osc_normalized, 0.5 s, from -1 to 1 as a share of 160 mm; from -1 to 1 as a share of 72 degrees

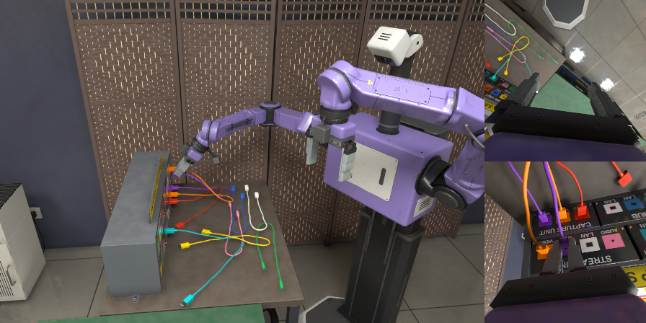R 519 -546 148, 54 -31 -78, 50 87 0, 16. L 417 75 409, 0 0 -100, 0 100 0, 94. Camera 1051 575 821, -53 -71 -46, -81 59 1

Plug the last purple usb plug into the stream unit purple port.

[0.095, -0.057, -0.012, 0.009, 0.009, 0.000, 1.00, 0.000, 0.000, 0.000, 0.000, 0.000, 0.000, -1.00]
